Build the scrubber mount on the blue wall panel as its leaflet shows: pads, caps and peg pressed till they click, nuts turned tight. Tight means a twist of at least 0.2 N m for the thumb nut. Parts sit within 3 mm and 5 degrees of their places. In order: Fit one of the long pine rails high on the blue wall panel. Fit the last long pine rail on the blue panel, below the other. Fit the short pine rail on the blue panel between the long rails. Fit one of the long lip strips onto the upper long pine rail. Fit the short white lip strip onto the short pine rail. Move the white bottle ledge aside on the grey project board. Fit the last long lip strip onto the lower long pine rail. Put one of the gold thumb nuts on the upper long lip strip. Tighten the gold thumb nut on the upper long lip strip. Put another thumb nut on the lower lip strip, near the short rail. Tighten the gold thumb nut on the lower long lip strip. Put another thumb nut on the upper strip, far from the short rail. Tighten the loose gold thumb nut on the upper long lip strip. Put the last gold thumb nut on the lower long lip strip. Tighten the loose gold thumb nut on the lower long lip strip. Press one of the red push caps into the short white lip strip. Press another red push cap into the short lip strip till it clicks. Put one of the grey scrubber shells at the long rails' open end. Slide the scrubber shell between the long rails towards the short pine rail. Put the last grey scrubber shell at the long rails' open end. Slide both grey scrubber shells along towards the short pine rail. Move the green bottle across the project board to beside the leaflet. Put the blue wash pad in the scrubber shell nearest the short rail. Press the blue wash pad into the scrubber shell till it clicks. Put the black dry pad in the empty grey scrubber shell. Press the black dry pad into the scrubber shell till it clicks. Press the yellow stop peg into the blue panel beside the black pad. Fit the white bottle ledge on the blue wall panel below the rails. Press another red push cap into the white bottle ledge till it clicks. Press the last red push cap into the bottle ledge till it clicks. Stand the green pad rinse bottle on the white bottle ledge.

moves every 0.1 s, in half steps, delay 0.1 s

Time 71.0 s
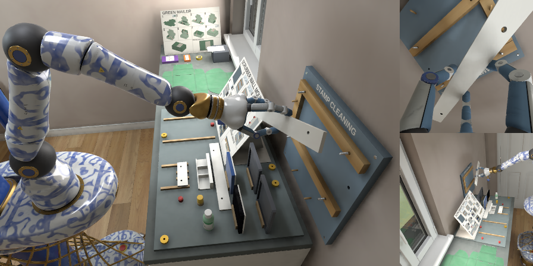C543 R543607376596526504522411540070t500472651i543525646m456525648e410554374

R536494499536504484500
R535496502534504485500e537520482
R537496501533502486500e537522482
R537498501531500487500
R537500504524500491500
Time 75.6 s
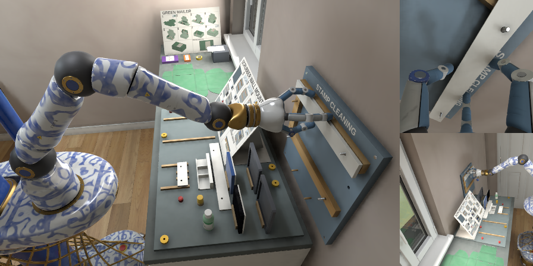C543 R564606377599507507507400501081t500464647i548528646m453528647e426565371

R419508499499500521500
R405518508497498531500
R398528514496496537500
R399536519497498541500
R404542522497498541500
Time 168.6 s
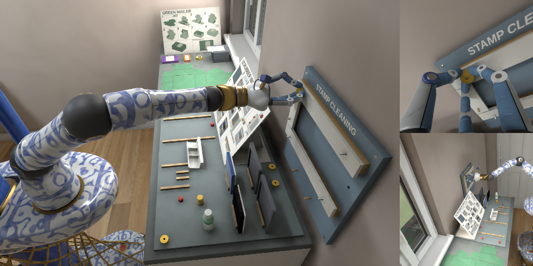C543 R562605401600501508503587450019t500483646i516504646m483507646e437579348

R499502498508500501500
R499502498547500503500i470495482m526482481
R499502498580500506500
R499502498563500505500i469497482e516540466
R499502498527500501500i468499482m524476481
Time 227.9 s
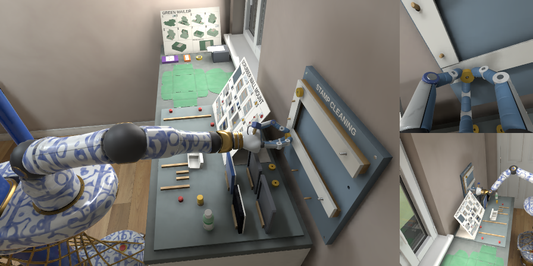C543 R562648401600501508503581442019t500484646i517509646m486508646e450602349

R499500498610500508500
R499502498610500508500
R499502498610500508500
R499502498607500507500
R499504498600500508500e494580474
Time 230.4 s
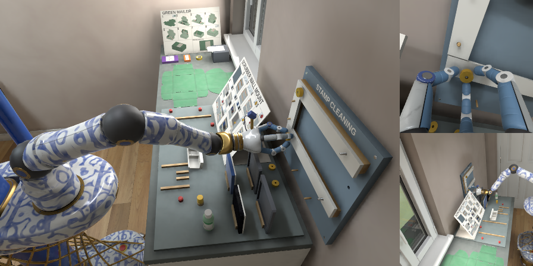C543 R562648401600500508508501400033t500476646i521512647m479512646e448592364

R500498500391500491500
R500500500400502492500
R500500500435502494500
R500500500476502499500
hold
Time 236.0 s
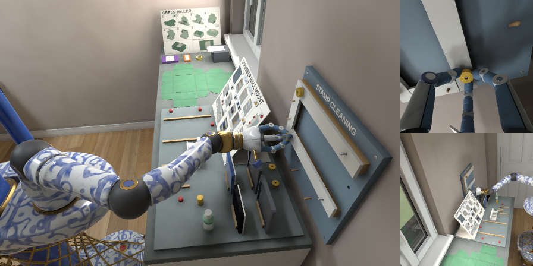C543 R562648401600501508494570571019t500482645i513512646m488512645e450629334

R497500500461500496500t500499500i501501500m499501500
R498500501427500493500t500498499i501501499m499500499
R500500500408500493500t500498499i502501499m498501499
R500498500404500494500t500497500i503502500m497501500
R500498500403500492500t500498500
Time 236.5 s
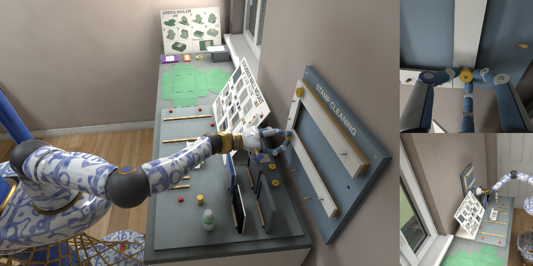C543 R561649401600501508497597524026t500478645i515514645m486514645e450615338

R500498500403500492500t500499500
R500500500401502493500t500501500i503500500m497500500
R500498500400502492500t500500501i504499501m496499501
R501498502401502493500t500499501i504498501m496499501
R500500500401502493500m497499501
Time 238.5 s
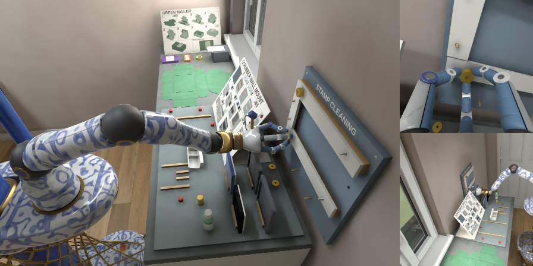C543 R561648401600501508506537407023t500481647i518509647m483510647e449595357

R500502500586500507500t500508497i487495494m511493494
R500500500588500506500t500516491i476487486m521486486
R499498498582500505500t500523487i470483480m527483480
R500498497552500504500m525484482
R499498496t500521488i467488479m521483483
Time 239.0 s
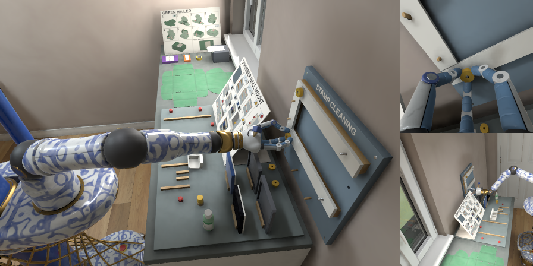C543 R562648402600502508502590456020t500483646i520505646m489511645e450604347

Ri466490479m520481483
Ri467491480m520480483
R499500498507498499500
R497500500547500503500i470492482m523480482
R497500500580500506500
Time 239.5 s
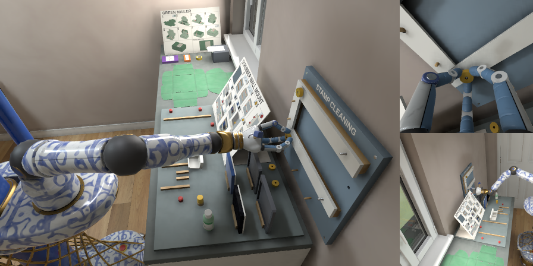C543 R562648401600501508502592461019t500483646i517505646m486511645e450605346

R497500500563500505500i469495482m522477481
R497502500525500502500i468499482m520474481
R498502501506500501500i468501482m518471481
hold
Rt500516492i474499487m516477486
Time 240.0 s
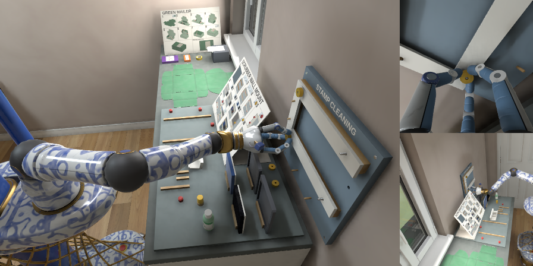C543 R562648401600501508499600500019t500483645i517501645m489515645e451612340

Rt500506498i492499497m506493497
Rt500499500i501500500m499500500
Rt500499500i501501500m499500500
Rt500499500i500502500m498500500
Rt500499500i500503500m497501500
Rt500495499i504506500m493501500
Rt500493500i505508500m492499501
Rt500493500i503511500m493498501
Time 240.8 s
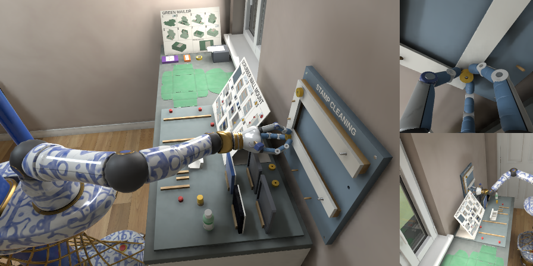C543 R561648401600501508499600500029t500478646i522504646m485517645e451612340

Rt500498501i500508501m495497501
R497498500
R483500498498500501500
R472500497496498501500e490476490
R476498496487498506500m499500500e489466496
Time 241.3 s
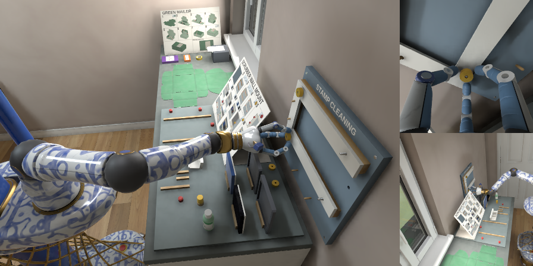C543 R560648401600502508498600500036t500474647i523513647m479513646e450612340

R490498498478496511500e490460503
R496496498473496512500
R496496498472494513500
R493498498467492514500
R492498499466490515500
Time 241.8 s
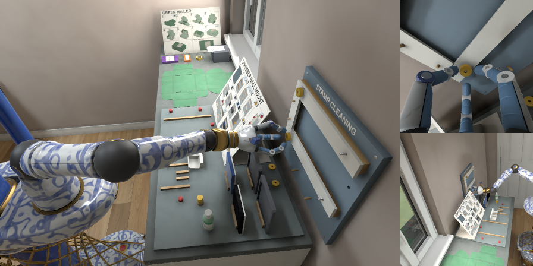C543 R556648401599513511490597478036t500474647i523513647m478513646e446599341

R490498498466490515500
R492496496466490515500
R491496495466488515500
R491496495466486515500
R489496493467484514500
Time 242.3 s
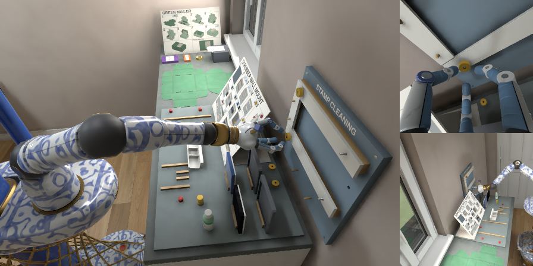C543 R554648400595529515483583448036t500474647i523513647m478513646e441585346

R489494493466484512500
R490496490466482512500
R489496493467482514500
R490496490469480515500
R487496490469478513500
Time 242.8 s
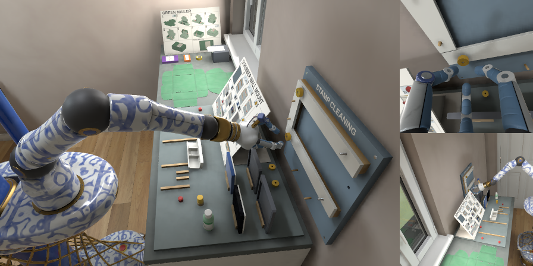C543 R551648398588543518485564425036t500474647i523513647m478513646e436577352

R487496487470478511500
R489496486470478511500
R489496486470478511500
R487498485472476513500
R486498483472474513500
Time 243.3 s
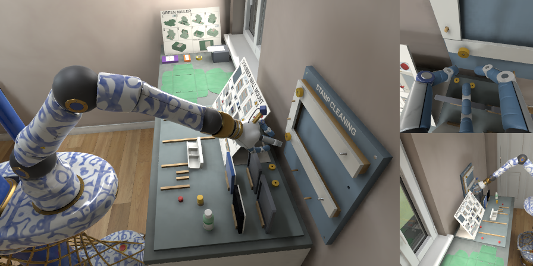C543 R548648395579557522497540408036t500474647i523513647m478513646e431569361

R486498483473472512500
R486498483475472510500
R488498482476472509500
R486498480476470509500
R486498480478470511500
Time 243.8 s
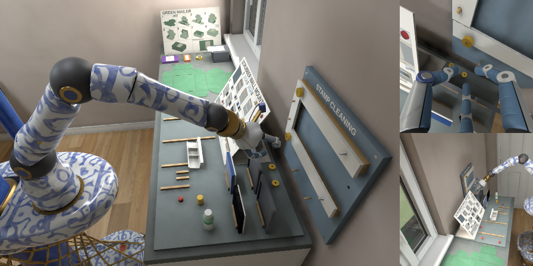C543 R544647391567570525519517403036t500474647i523513647m478513646e429567365

R487498477479470509500
R485500476479468509500
R485500476482466510500
R485500476482466510500
R487502475484466508500
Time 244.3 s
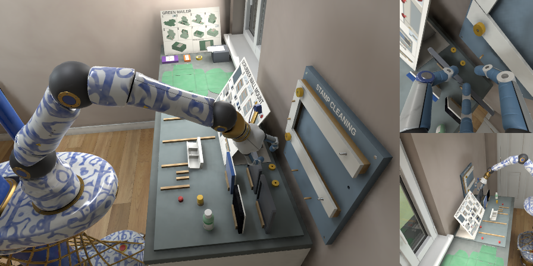C543 R540647385553580529546502411036t500474647i523513647m478513646e430568361

R487504475484466508500
R485506476486464509500
R487510475486464509500
R489514478488464507500
R490518482491466508500
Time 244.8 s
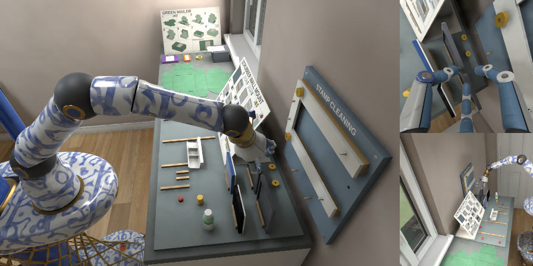C543 R535649379537587531572494431036t500474647i523513647m478513646e433572356

R494520487492474506500
R498520494495482504500
R500512500
R500502500498498501500
hold
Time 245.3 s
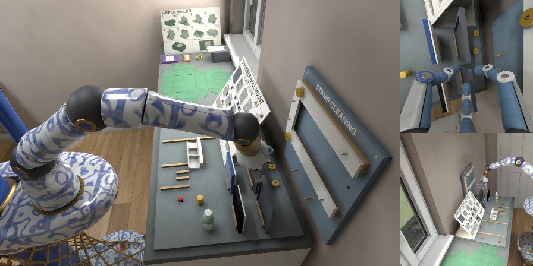C543 R534653376526591533585494448036t500474647i523513647m478513646e438578354

hold
hold
R500500500 B506504500
B516511500
B524517500
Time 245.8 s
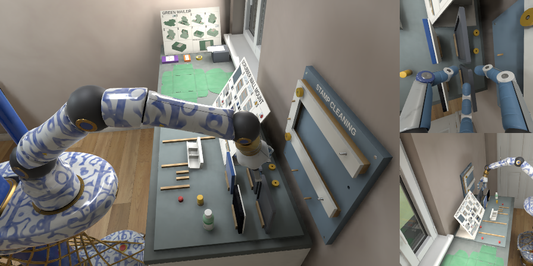C543 R534653376526591533585494448036t500474647i523513647m478513646e438578355

B527520500
B525519499
B518513499
B509506500
hold
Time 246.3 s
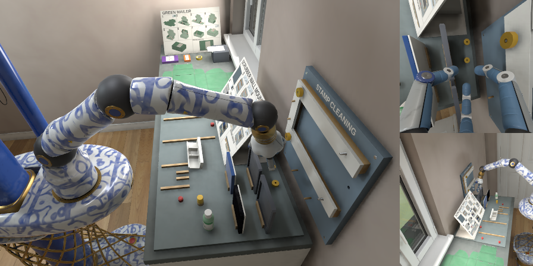C543 R547654387526591532585494448036t500474647i523513647m478513646e450578365

hold
hold
hold
hold
hold
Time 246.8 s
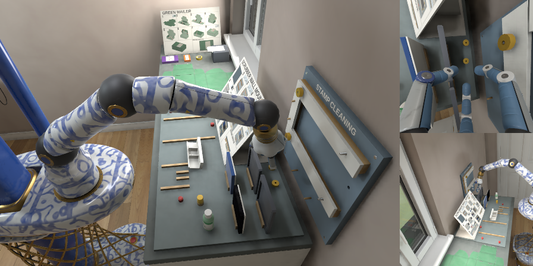C543 R546653386526591532585494447036t500474647i523513647m478513646e450578365

R501502502
R508516504500506503500
R517534504498512507500
R522546508498516510500
R523550509499518511500
R520548509498520510500
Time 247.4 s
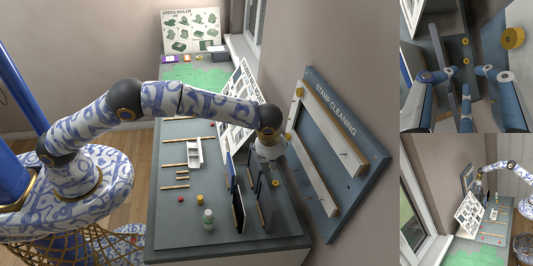C543 R549660388524592530581498442036t500474647i523513647m478513646e455583367

R518546509498520507500
R515546509497516505500
R514544507494510505500
R513542510493504504500
R512542508491500502500
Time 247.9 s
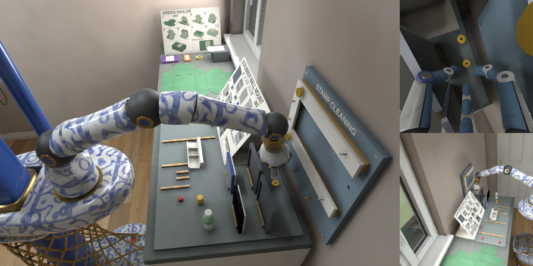C543 R554674390520595523571502430036t500474647i523513647m478513646e462595374

R508542506490496500500
R507542505489490499500
R507538505487486497500
R507534502487482497500
R505530503489480499500
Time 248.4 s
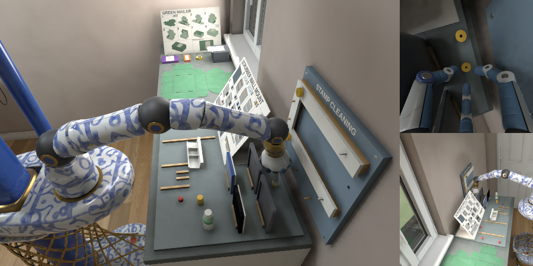C543 R556685391519597515577495436036t500474647i523513647m478513646e466603378

R504528502489478499500
R503524500490480498500
R503518500493484498500
R503510500496492498500
hold
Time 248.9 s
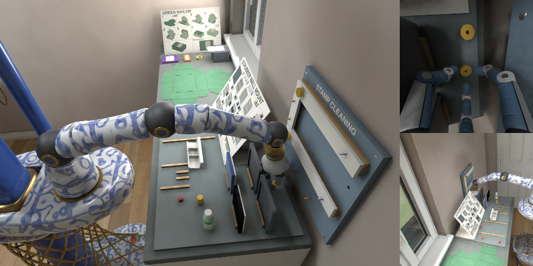C543 R557691391518598511586490450036t500474647i523513647m478513646e467608379

hold
hold
hold
R500502500496494501500
R501506502493488501500
R503512503488482502500
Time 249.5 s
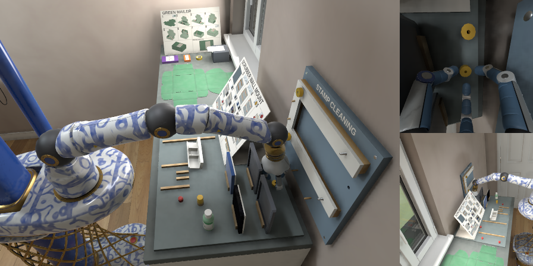C543 R557691391518598509587489452036t500474647i523513647m478513646e467609380

R503514500487480503500
R503512500488484502500
R500512500493490501500
R500514500497494500500
R502514499
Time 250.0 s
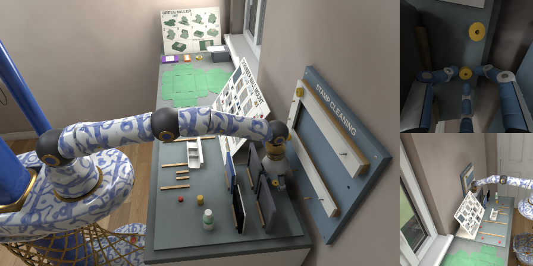C543 R558694391515599503593486467036t500474647i523513647m478513646e469615383

R502510499500500500500
R500502500
hold
Rt500499500
Rt500502500i498499500m502498500
Rt500505500i496498500m504497500
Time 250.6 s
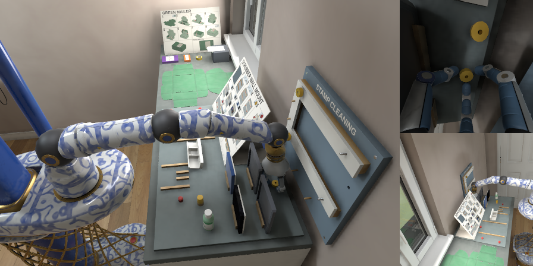C543 R558696391515599503594486467036t500475646i523513647m478513646e469616383

hold
Rt500505500i496497500m504498500
Rt500505500i496497500m504498500
Rt500505500i496497500m504498500
Rt500499500i499500500m504497500
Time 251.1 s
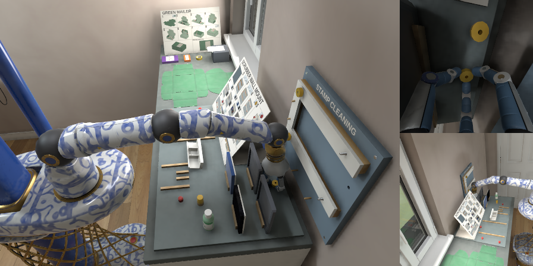C543 R558696391515599503594486467024t500481647i518510647m483510647e469616383

Rt500504498i494497497m505497497
Rt500511495i486492493m513492493
Rt500516492i481489489m518490489
Rt500513494i485491492m514492492
hold
hold
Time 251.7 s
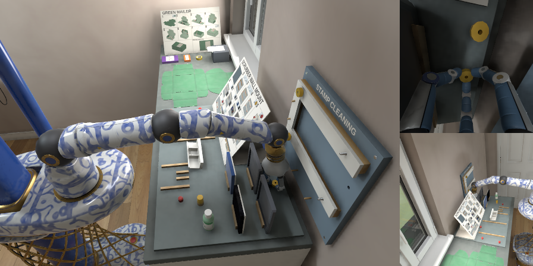C543 R558697391515599503594486467020t500482646i516510646m485509646e469616383

hold
hold
R498492501503506500500
R497484500507514499500
R496476498512520498500
R495472497514524499500
